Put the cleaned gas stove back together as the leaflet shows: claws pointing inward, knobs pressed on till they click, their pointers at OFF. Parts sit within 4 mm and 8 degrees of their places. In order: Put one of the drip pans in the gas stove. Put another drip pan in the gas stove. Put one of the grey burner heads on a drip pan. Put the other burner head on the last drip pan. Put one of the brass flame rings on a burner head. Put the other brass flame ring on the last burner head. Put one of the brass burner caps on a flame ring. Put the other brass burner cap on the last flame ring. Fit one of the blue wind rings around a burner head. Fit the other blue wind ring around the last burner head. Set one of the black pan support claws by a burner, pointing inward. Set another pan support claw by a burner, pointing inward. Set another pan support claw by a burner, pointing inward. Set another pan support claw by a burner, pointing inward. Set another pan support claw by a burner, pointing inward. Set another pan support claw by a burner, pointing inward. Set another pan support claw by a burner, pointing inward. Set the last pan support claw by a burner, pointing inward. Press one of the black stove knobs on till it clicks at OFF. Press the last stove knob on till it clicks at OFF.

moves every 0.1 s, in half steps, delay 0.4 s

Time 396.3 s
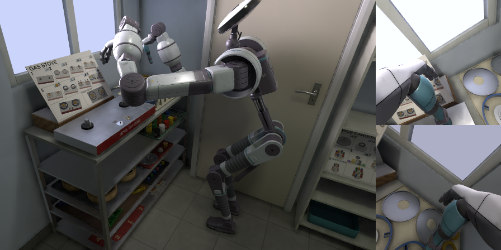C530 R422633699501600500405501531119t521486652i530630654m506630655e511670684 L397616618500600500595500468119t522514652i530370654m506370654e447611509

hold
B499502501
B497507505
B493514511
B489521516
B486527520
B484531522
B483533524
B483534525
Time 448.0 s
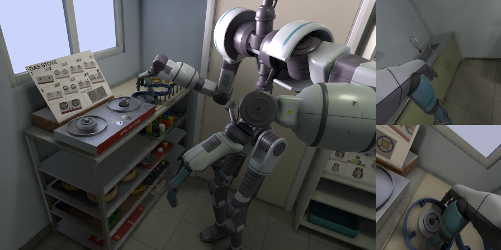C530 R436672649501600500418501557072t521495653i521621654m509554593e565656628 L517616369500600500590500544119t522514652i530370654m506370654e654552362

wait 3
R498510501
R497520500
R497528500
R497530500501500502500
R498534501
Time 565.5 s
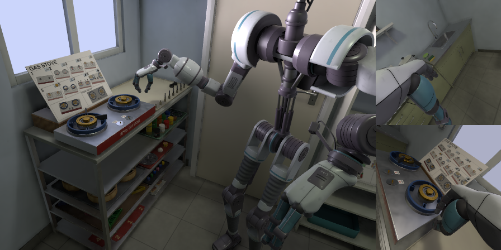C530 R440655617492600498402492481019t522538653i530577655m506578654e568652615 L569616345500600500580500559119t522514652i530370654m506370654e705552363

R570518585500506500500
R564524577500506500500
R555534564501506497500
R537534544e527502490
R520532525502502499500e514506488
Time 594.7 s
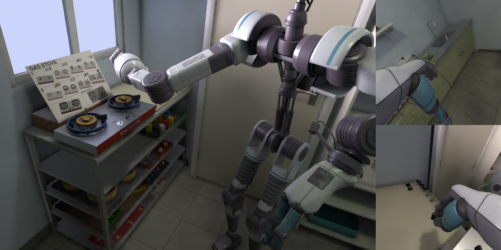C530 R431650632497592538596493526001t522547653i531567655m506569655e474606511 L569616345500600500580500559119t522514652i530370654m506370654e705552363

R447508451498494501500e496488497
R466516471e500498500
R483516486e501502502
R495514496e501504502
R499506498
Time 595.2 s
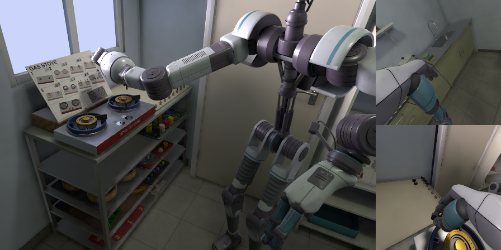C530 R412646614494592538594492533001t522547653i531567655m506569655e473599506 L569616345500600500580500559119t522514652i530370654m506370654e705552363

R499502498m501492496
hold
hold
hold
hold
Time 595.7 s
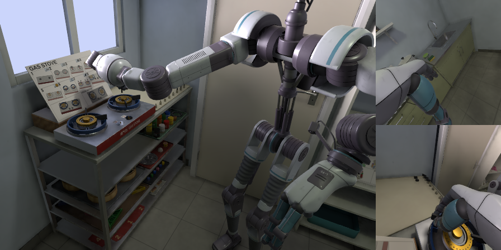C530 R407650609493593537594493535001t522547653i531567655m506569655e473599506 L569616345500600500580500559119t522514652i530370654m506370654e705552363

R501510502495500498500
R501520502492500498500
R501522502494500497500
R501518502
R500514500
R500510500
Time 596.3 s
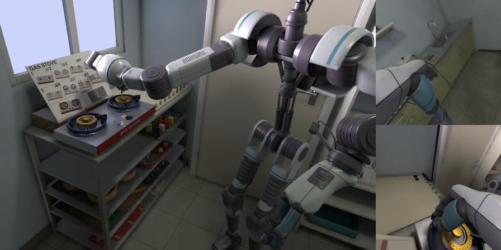C530 R407651609494593535593493535001t522547653i531567655m506569654e472599507 L569616345500600500580500559119t522514652i530370654m506370654e705552363

hold
hold
hold
R500510500
R501518502t502515495i499489496m500494497
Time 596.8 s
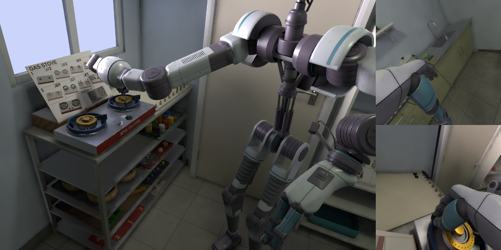C530 R407655609495594533593492535001t522547653i531567655m506569654e472601509 L569616345500600500580500559119t522514652i530370654m506370654e705552363

R501520502t501505499i499496499m500498499
R501514502t500499500i500501500m500501500
R500508500
Rm500501500
Rt500500499i500501500m500501500
Rt500498500i500503500m500503500
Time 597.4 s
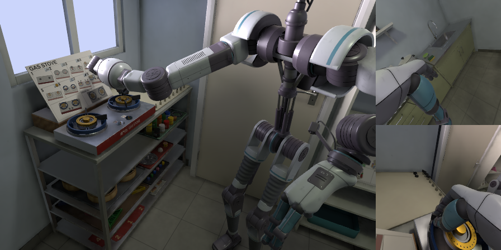C530 R407658610495594533593493535002t522546653i531568655m506569654e472602510 L569616345500600500580500559119t522514652i530370654m506370654e705552363

Rt500493500i500509499m500506500
Ri499507499
R502500499t500497500
R502496499
R500488500e497490495
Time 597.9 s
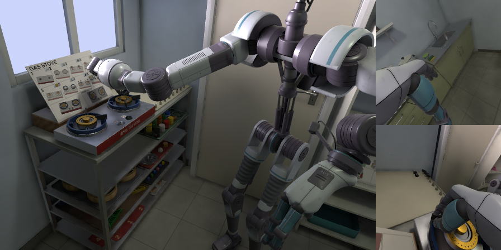C530 R407659610495594533593493535007t522544653i531570655m506571654e473603510 L569616345500600500580500559119t522514652i530370654m506370654e705552363

R500476500e494484494
R500464500e495482491
R506458506t500499500m500501500e495484491
R520458521e496488493
R539466538502504499500e499498498
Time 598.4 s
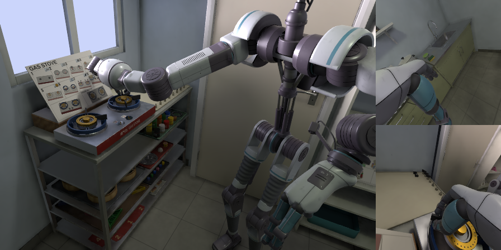C530 R407658610495594533593493535018t522539653i530577654m506576655e472602510 L569616345500600500580500559119t522514652i530370654m506370654e705552363

R557484560503506501500e501510506
R571500573503506501500e503520514
R577510579500508500500e504524520
R576512577500508500500e503524526
R576516577502508499500e502526529
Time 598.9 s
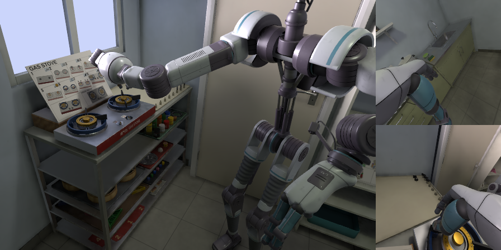C530 R411648614495594534594493534019t522538653i530577654m506577655e471598508 L569616345500600500580500559119t522514652i530370654m506370654e705552363

R575514576503508501500e501524531
R576514577503508501500e501522536
R576512577503508501500e501522540
R577514576502508499500e500522543
R576514577502508499500e500522547
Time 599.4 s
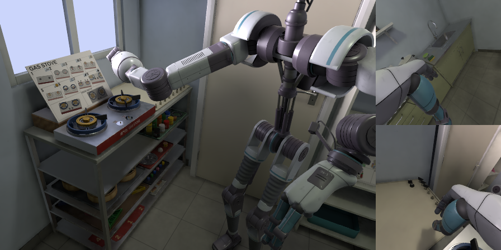C530 R431650634497594534596493528019t522538653i530577654m506577655e472604513 L569616345500600500580500559119t522514652i530370654m506370654e705552363

R576514577502508499500e501522549
R575512576503508501500e501520552
R576516575503508501500e502520554
R575514576502508499500e502518558
R576512577502508499500e504518562
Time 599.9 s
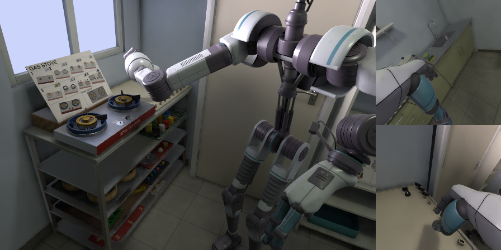C530 R451654655499593536598493521019t522538653i530577654m506577655e472610524 L569616345500600500580500559119t522514652i530370654m506370654e705552363

R576514577503508501500e507518564
R575518576503506501500e508516566
R567522571500506500500
R558530557502506499500
R542530541
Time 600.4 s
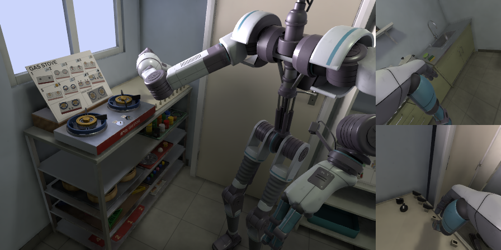C530 R471658675501593537599493514019t522538653i530577654m506577655e472615539 L569616345500600500580500559119t522514652i530370654m506370654e705552363

R521528523
R509520509
R503512501
R500506500
hold
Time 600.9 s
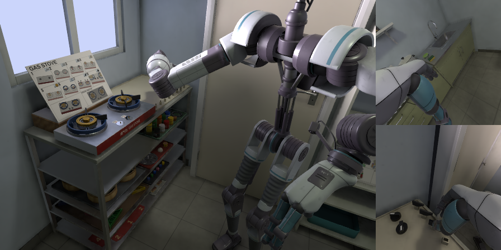C530 R488664692503593538599493508019t522538653i530577654m506577655e475619554 L569616345500600500580500559119t522514652i530370654m506370654e705552363

R501502502
hold
hold
hold
R499514498500502500500
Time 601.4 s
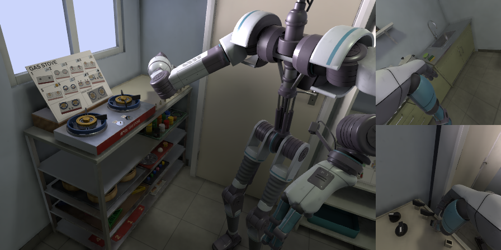C530 R489667693503592538599493508019t522538653i530577654m506577655e476621556 L569616345500600500580500559119t522514652i530370654m506370654e705552363

R499528498
R499534498
R500532500t500502500m500498500
R500528500t500505500i500497500m500495500
R500522500m500495500
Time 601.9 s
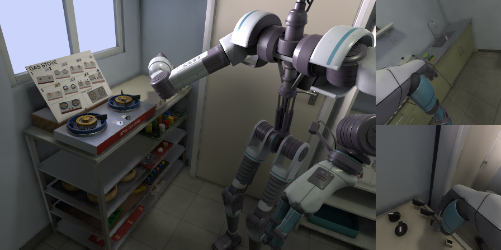C530 R489669693504592538599493507019t522538653i530577654m506577655e477621556 L569616345500600500580500559119t522514652i530370654m506370654e705552363

Rt500504500i500497500m500495500
R500504500t500504500i500496500m500495500
R500500500t500504500m500495500e496492500
Rt500504500i500496500m500495500e494492501
Rt499499500i500496500m500500499
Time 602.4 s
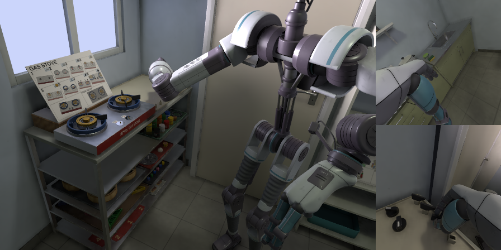C530 R489677693504592538599493507011t522542653i530575654m506573655e479624556 L569616345500600500580500559119t522514652i530370654m506370654e705552363

Ri500496500
Ri500498500
Rt501510497i500497498m500496499
Rt502519494i500493497m500493498
Rt503524492i499489495m500491497
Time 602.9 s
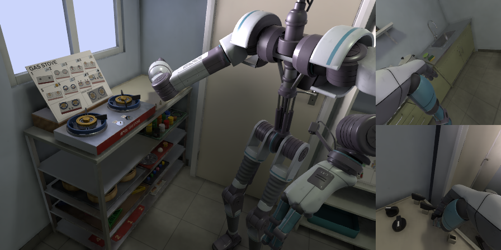C530 R489677693504592538599493507005t522544654i530570655m506568655e478623556 L569616345500600500580500559119t522514652i530370654m506370654e705552363

R500498500t502521493
R500490500
R500480500
R500466500
R499454498
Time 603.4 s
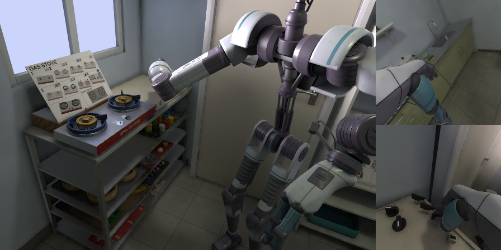C530 R489677693504592538599493507001t522547653i529569654m506567654e478623556 L569616345500600500580500559119t522514652i530370654m506370654e705552363

R497442490500492500500
R491436480500484500500
R482436462500474500500
R476442447500466500500
R470454432500462500500e498492403
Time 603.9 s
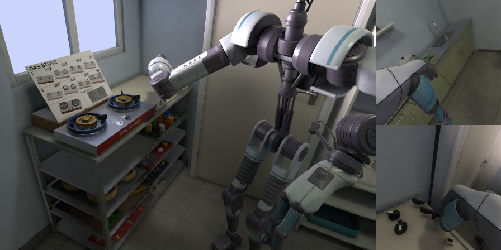C530 R489669693503592538599493508001t521547653i529569654m505567654e477621556 L569616345500600500580500559119t522514652i530370654m506370654e705552363

R466464428502460499500e505494400
R463472427502460499500
R463478427500462500500
R462482425500462500500
R464486424500460500500
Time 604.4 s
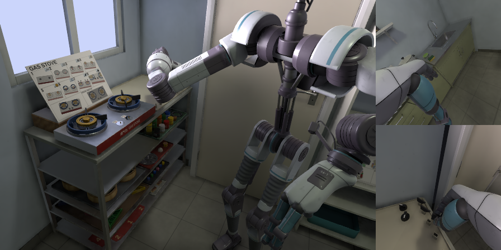C530 R482654680492593537593494536001t521547653i529569654m505567654e475618538 L569616345500600500580500559119t522514652i530370654m506370654e705552363

R463488422500460500500
R461490423500460500500
R462492425500462500500
R462492425500462500500
R460492426498460501500
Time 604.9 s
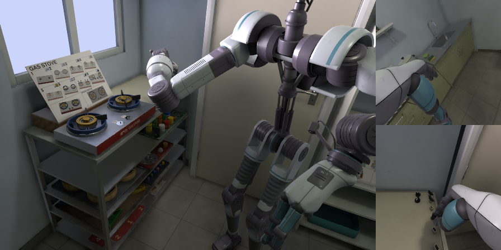C530 R472649660479593532574493567001t521547653i529569654m505567654e480618513 L569616345500600500580500559119t522514652i530370654m506370654e705552363

R460492426500460500500e534490436
R462490425500460500500e534490441
R461490423498460501500t501520493m501492496
R462492425498460501500
R460492426499460503500
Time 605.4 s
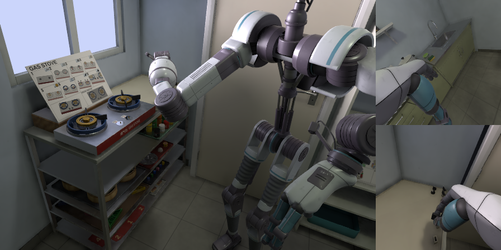C530 R461647639470593522545493589001t521547653i529569654m505567654e490619494 L569616345500600500580500559119t522514652i530370654m506370654e705552363

R460492426501460502500
R458492425498460501500
R459490427498462501500e547538491
R459490427498460501500e568576516
R459494427498460501500e579602542
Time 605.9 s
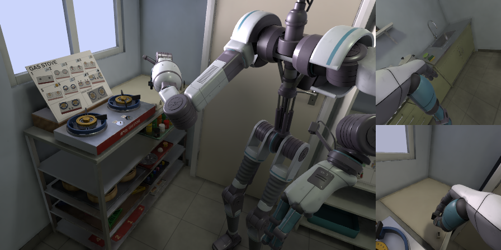C530 R450644619464593510510493599001t521547653i529569654m506567654e501619481 L569616345500600500580500559119t522514652i530370654m506370654e705552363

R459492427498460501500e577604559
R458492427498460501500e569598574
R458490425498460501500e562592587
R458492425496458502500e554582600
R457492428496458502500e544574612
